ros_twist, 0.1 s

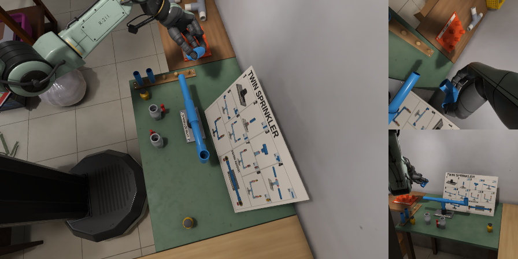R 733 219 236, 40 -73 -55, 55 67 -49, 46, tips 20 24 149, 30 88 150, 9 88 150, -14 51 68. Base. Camera 595 -270 821, 8 34 -94, 96 -28 -2

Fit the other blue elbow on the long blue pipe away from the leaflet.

twist: {linear: {x: -0.011, y: 0.036, z: -0.017}, angular: {x: -0.40, y: 0.05, z: 0.60}}
gripper: {position: 0.031}
thumb: {thumb_x: 0.000, thumb_y: 0.000, thumb_z: 0.000}
index: {index_x: 0.000, index_y: 0.000, index_z: 0.000}
middle: {middle_x: 0.000, middle_y: 0.000, middle_z: 0.000}
ring: {ring_x: 0.000, ring_y: 0.000, ring_z: 0.000}
cmd_vel: {linear: {x: 0.000, y: 0.000}, angular: {z: 0.00}}
